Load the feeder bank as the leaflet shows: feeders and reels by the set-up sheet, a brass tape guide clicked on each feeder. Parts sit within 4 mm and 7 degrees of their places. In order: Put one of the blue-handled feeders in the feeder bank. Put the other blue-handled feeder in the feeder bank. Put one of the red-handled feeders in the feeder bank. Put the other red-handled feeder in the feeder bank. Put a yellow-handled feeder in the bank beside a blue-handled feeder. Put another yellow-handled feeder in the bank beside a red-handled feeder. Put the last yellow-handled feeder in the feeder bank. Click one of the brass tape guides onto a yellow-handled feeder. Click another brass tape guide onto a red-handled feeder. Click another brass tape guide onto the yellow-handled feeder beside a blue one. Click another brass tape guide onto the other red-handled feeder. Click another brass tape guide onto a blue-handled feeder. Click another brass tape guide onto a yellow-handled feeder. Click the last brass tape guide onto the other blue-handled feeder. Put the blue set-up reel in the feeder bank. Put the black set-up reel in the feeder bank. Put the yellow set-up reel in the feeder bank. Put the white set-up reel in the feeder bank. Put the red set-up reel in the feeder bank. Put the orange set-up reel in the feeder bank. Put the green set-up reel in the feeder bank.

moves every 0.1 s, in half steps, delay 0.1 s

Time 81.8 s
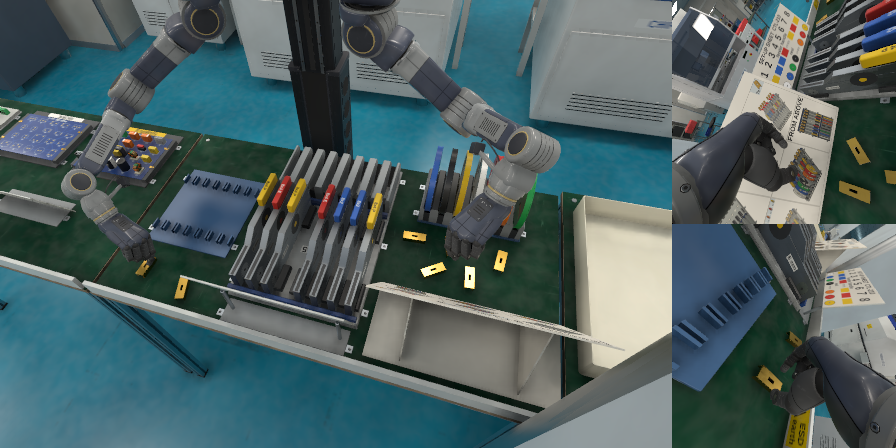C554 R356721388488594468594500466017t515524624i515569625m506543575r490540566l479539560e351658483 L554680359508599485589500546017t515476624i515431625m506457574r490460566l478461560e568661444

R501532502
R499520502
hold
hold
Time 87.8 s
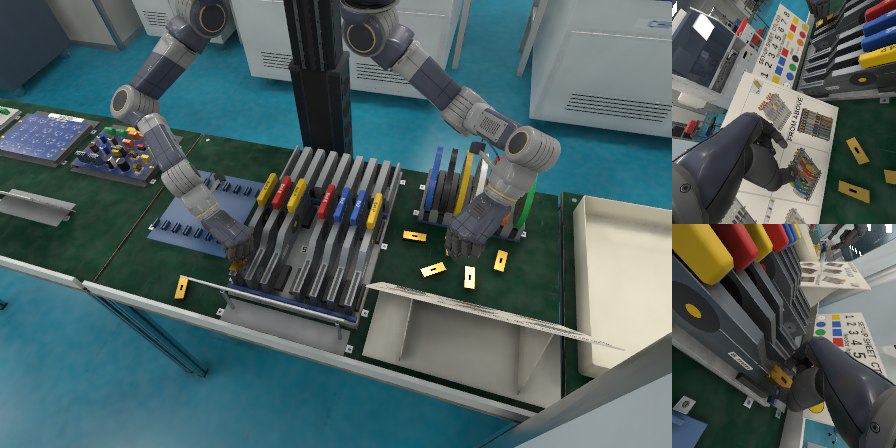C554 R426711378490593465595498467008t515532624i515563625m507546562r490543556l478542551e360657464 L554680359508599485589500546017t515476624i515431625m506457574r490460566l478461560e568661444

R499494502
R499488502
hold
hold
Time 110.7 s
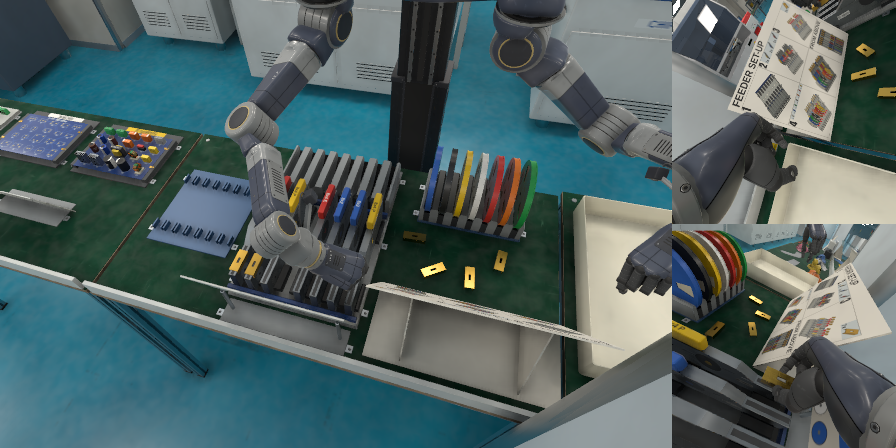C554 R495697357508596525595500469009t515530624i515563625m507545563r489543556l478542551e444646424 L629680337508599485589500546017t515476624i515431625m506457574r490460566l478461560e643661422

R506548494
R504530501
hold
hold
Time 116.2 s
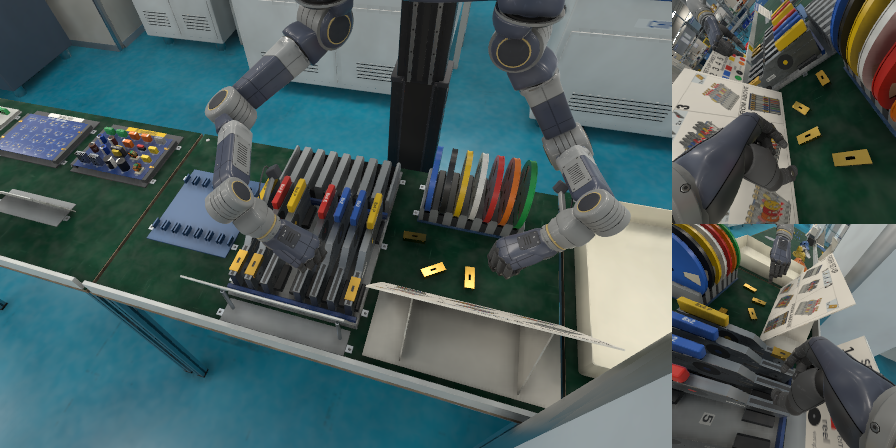C554 R470690368507598518589502454015t515525624i515568625m507542572r490540565l478539558e429648442 L580705362501600496600499491017t515476624i515431625m506457574r490460566l478461560e627677427

R411504552490518507500l501500501e474514585 L448550529504518501500
R414504554490518509500m500501501e482514583 L469550516502510501500
R414504554492520509500e487510579 L490544507
R414506554492520509500e492510576 L499528504
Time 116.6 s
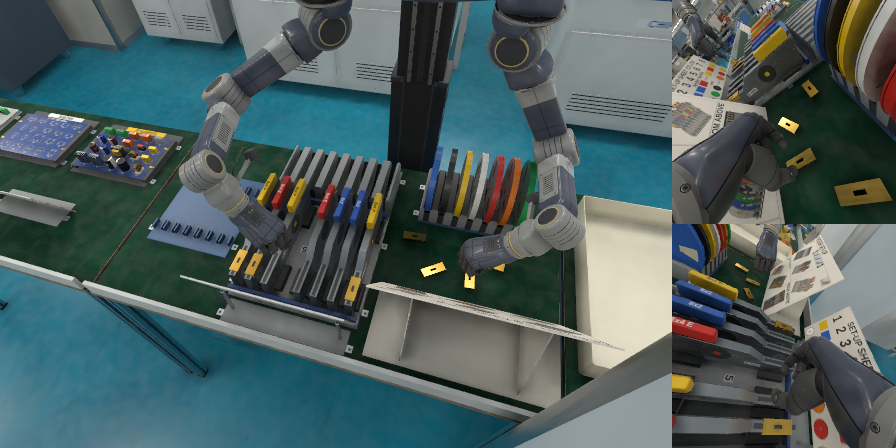C554 R451691379503599510581504441016t515525624i515569625m506543573r490540566l479539559e423651462 L568716368500600500597500478017t515476624i515431625m506457574r490460566l478461560e622680427

R412506554492518509500m500500501e498510574
R410504555492518507500e502510568
R408504554492520507500e505506565 L497496503
R410506553490520509500e510506560
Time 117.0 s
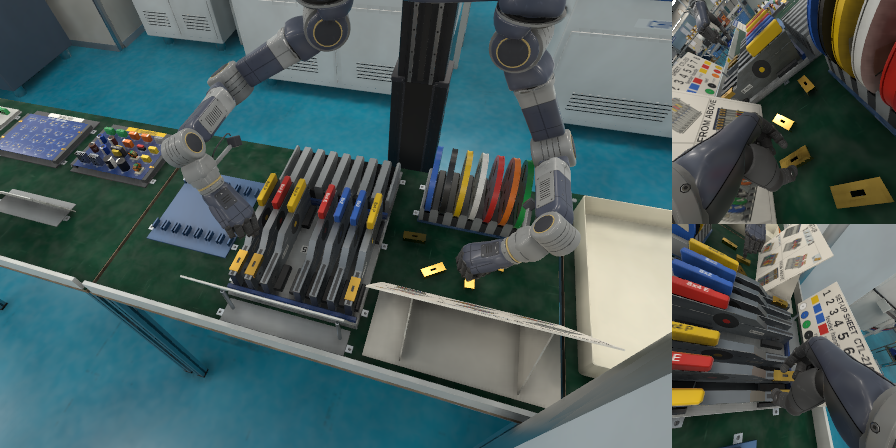C554 R432692390498600504571504429016t515525624i515568625m506543574r490540566l479539559e422653479 L569720369500600500597500477017t515476624i515431625m506457574r490460566l478461560e622681428

R412506554490518509500e513506555
R410504555492518509500e513506548
R410506553492520509500e511504543
R411506552490520509500e512504538
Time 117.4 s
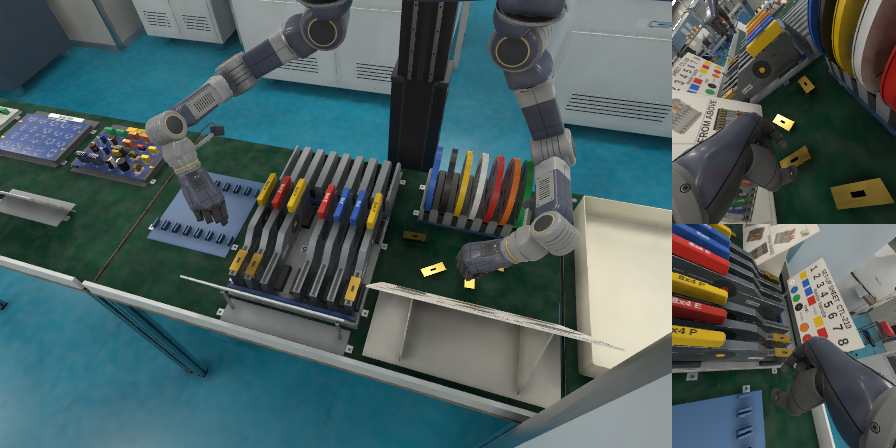C554 R412694401492600497560503420016t515525624i515568625m506543574r490540566l479539559e425655491 L569719369500600500597500477017t515476624i515431625m506457574r490460566l478461560e621681428

R417506551490518509500e512504532
R433504541494514506500e509502522
R449504530495512504500e506500513
R472500517
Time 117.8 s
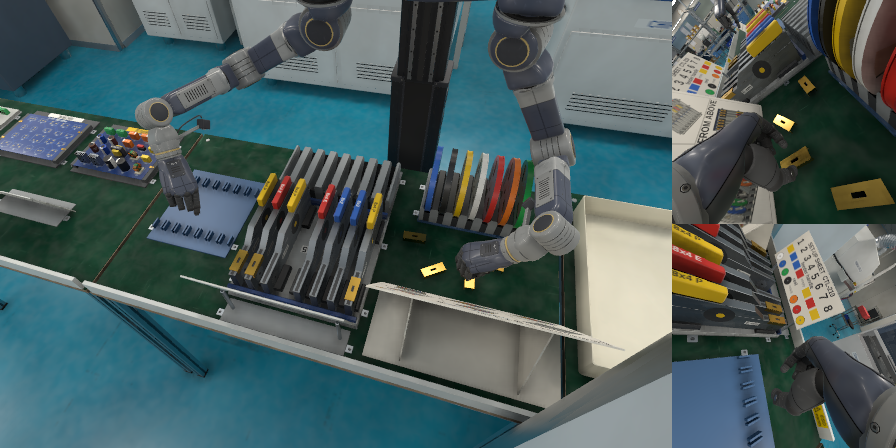C554 R394695411486599493548500412016t515525624i515568625m506543574r490540566l479539559e427656499 L568719369500600500597500477017t515476624i515431625m506457574r490460566l478461560e621681428

R492500507
R499500502501500502500
hold
hold
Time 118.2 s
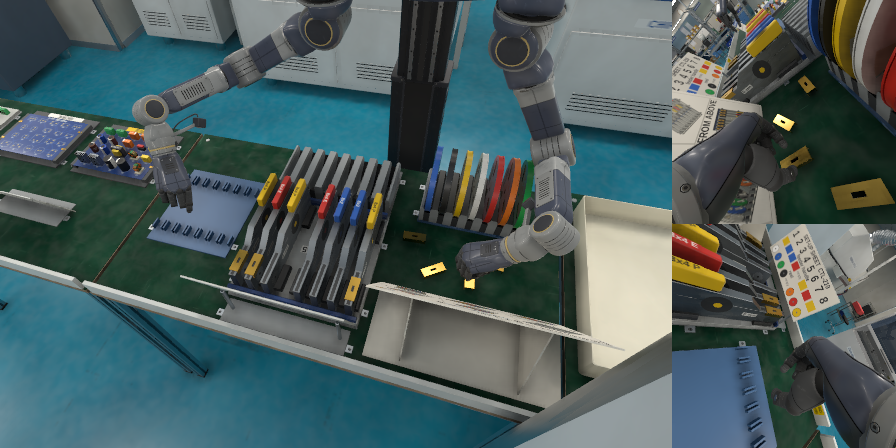C554 R391695413484598492546500411016t515525624i515568625m506543574r490540566l479539559e428656500 L568719369500600500597500477017t515476624i515431625m506457574r490460566l478461560e621681428

hold
hold
hold
R501502502
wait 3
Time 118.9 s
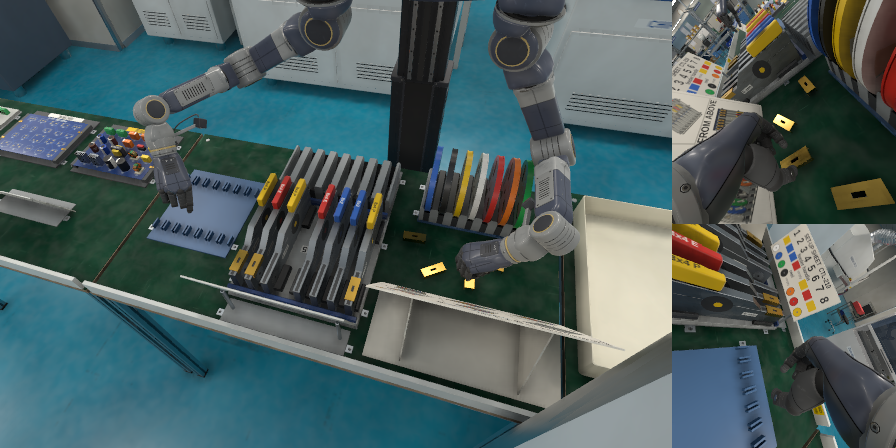C554 R391695413484598492546500411016t515525624i515568625m506543574r490540566l479539559e428656500 L568719369500600500597500477017t515476624i515431625m506457574r490460566l478461560e621681428

L498504501
L499510498
L499516498
R500500500 L498520501
L499526502
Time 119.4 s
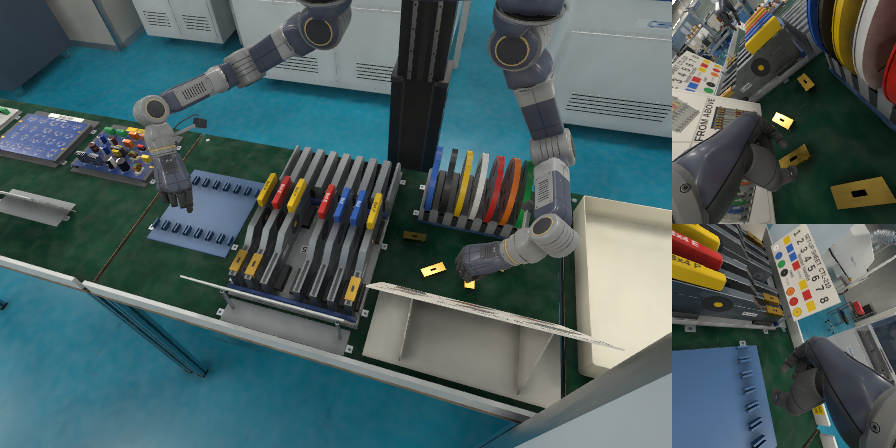C554 R391695413484598492546500411016t515525624i515568625m506543574r490540566l479539559e428656500 L569721368500600500597500478017t515476624i515431625m506457574r490460566l478461560e621681428

L499528502501500502500
L497518505
L494506506
R497500503
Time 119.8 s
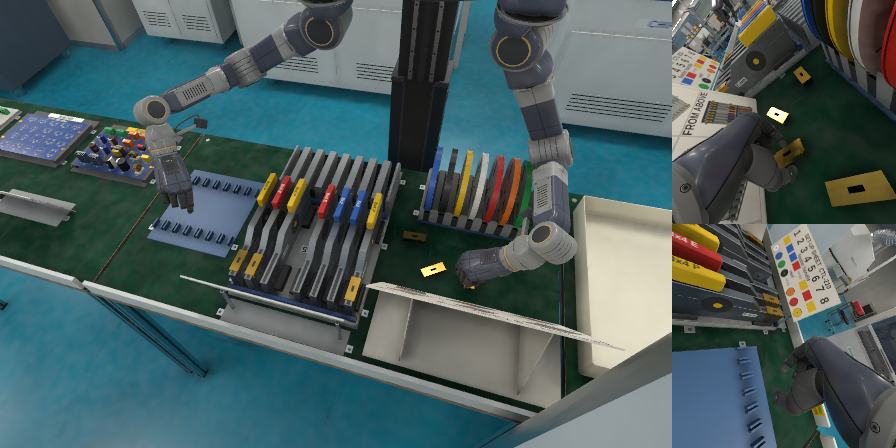C554 R391695413484598492546500411016t515525624i515568625m506543574r490540566l479539559e428656500 L569726368500600500597500478017t515476624i515431625m506457574r490460566l478461560e620681429

hold
L492496507
L492486507
L491474505
L491464505
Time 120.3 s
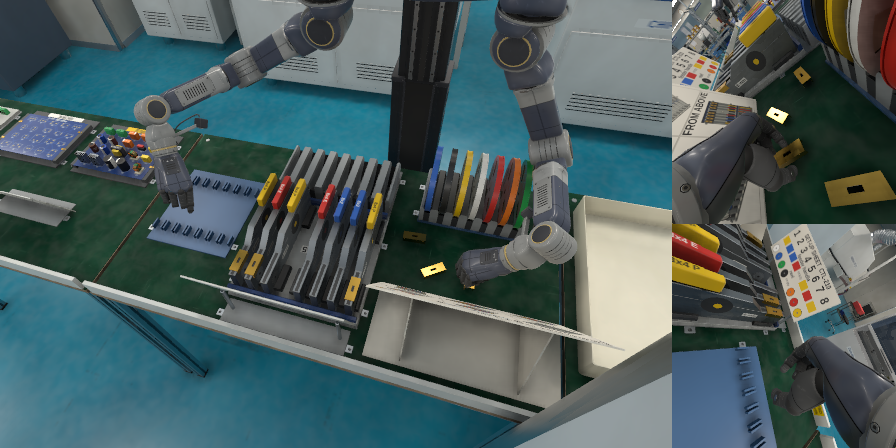C554 R391695413484598492546500411016t515525624i515568625m506543574r490540566l479539559e428656500 L569726368500600500597500478017t515476624i515431625m506457574r490460566l478461560e620682429

L493464504e512492492
L495478504
hold
L501498502
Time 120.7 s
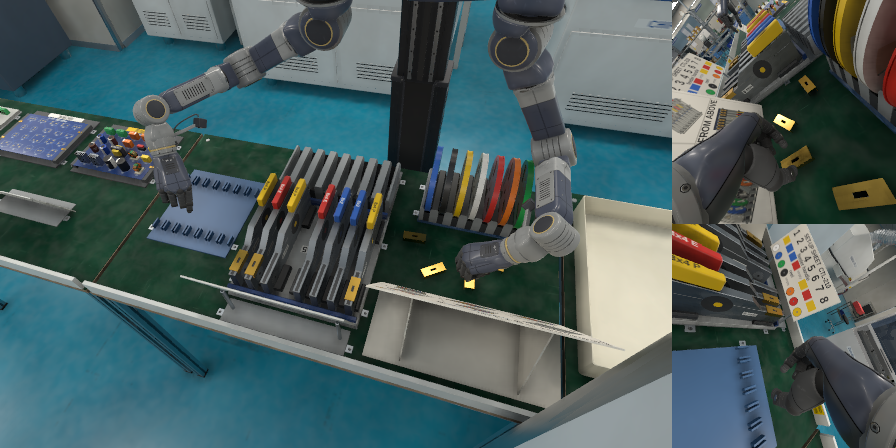C554 R390695413484598492545500411016t515525624i515568625m506543574r490540566l479539559e428656500 L568719368500600500597500477017t515476624i515431625m506457574r490460566l478461560e622680428

hold
hold
hold
hold
L501514502
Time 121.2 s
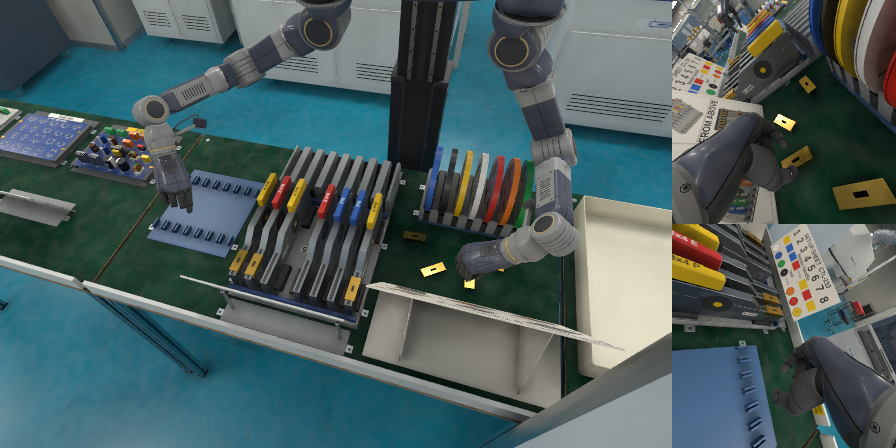C554 R391695413484598492546500411016t515525624i515568625m506543574r490540566l479539559e428656500 L568719368500600500597500477017t515476624i515431625m506457574r490460566l478461560e622680428

L501528502
L501534502
L499532502
L497522505
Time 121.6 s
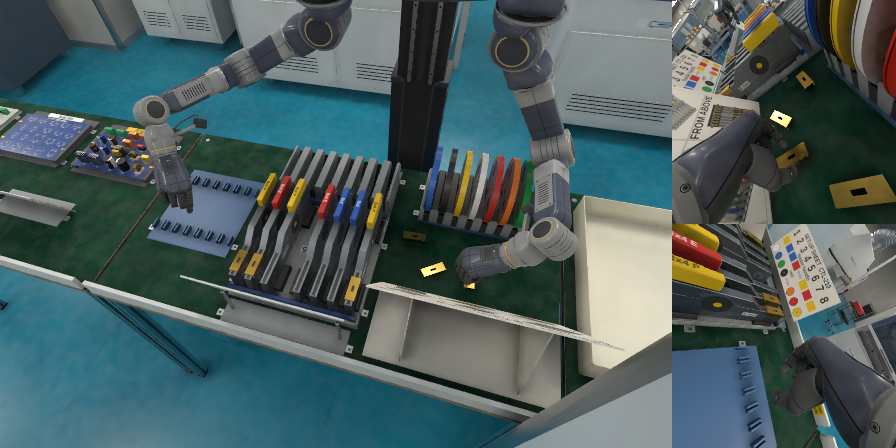C554 R391695413484598492546500411016t515525624i515568625m506543574r490540566l479539559e428656500 L569724368500600500597500478017t515476624i515431625m506457574r490460566l478461560e621681428

hold
hold
hold
L492486507
